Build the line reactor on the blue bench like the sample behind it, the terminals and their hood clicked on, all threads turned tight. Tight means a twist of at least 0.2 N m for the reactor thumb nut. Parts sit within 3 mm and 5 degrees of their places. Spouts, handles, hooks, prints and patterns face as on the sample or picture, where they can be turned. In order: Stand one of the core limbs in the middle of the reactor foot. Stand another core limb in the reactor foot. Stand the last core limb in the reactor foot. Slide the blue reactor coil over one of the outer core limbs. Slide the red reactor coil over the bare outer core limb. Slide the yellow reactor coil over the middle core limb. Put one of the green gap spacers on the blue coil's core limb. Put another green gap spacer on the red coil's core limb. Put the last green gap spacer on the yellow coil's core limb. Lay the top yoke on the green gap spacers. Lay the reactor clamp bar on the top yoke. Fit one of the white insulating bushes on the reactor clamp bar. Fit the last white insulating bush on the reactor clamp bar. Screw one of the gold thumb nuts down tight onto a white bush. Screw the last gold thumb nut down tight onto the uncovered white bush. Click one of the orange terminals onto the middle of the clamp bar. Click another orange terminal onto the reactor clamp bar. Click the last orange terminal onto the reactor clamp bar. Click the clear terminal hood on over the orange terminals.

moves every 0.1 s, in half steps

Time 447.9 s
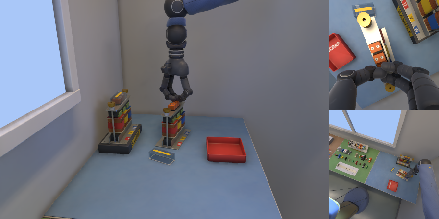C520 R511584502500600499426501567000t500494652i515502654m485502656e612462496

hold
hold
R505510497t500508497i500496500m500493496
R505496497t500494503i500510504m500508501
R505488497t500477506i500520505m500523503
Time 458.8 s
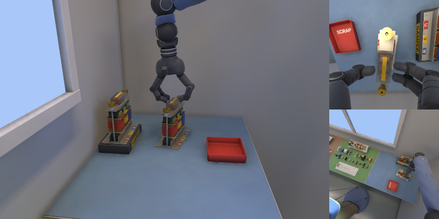C520 R508580494510599504406508532040t500468658i515530660m485530660e600451492

R501488497m500501500
Ri500501500
Rm500501500
hold
R502494496t500505500i500496500m500496500
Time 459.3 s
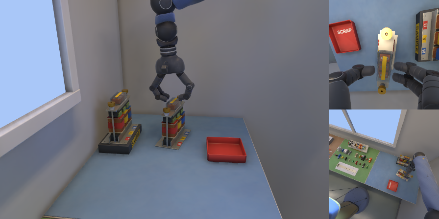C520 R508579494510599504406508532041t500468658i515531660m485531660e600451492

R502492496502500499500t500506500m500495500
R503490498i500496500m500495500
Rt500503500i500496500m500495500e493496497
R501492497i500496500m500495500
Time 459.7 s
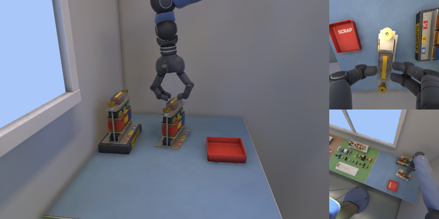C520 R508579494511599505406508532029t500474658i515526660m485525660e599450492

R501494497t500502500i500496500m500495500
R502498499t500503500i500496500m500495500
R503502498t500503500i500496500m500495500
R502502496t500504500i500496500m500495500
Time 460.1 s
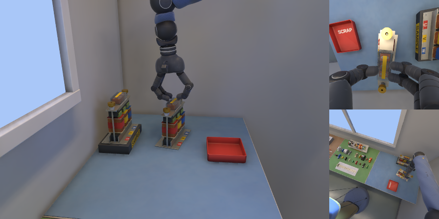C520 R508579494511599505406509532022t500476659i515522660m485519660e599450491

R502504496t500504500i500496501m500495500
R502506496t500504500i500496501m500495500
R502510496t500504500i500496501m500495500
R505518497t500504500i500496501m500495500
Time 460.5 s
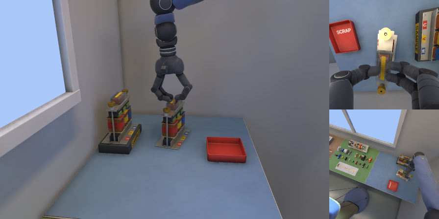C520 R507580494510599505406508532011t500481659i515517658m485513660e599450491

R505524497t500504500m500495500
R508526498t500504500m500495500
R510526497i500498503
R511526496501500497500t500503501i500498503m500497501
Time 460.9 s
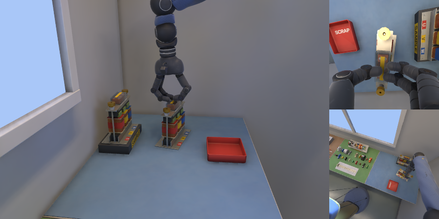C520 R507581494509599505406507533004t500485657i515515657m485508659e598451491

Rt500503501i500502503
Ri500503503
R511522496t500494501i500504504m500512501
R510512497t500483503i500513505m500519501
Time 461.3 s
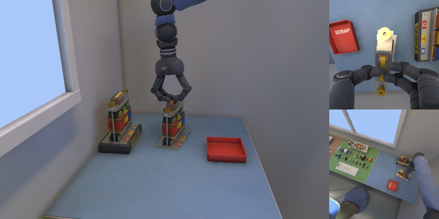C520 R507581494509599504406507533006t500485657i515517656m485510658e599451491

R510502497t500472503i500522505m500530501
R507494496t500472503i500525506m500529501
R504490495t500478502i500524505m500525500
R502480496t500498500i500511502m500505500
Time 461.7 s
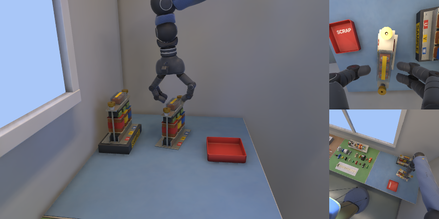C520 R508580494510599505406508533064t500455660i515541661m485543659e599451492

R502466496t500507500i500497499m500494501e493486497
R504450495t500510499i500492499m500490501e499478498
R502438496i500493499
R502432496e501472497
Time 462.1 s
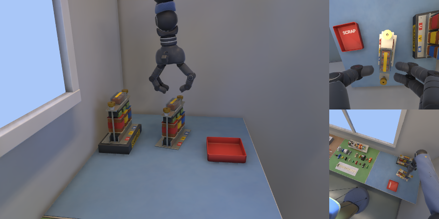C520 R508569494510599505406508533047t500465659i515534660m485534660e601446492

R501436497t500501500e497462495
R501460497t500501500e491472493
hold
hold
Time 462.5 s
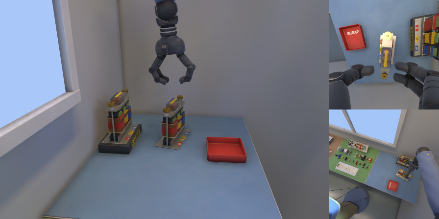C520 R508562494510599505406508533046t500466659i515534660m485533660e602440492

hold
hold
hold
hold
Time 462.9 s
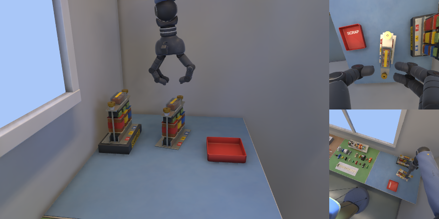C520 R508562494511599505406508533045t500466659i515534660m485533660e602440492

hold
hold
hold
hold
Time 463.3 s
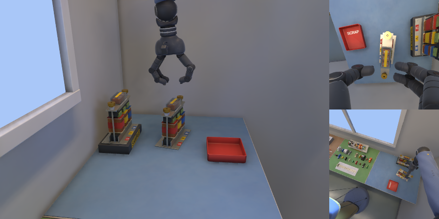C520 R508562494511599505406508533045t500466659i515534660m485533660e602440492

done
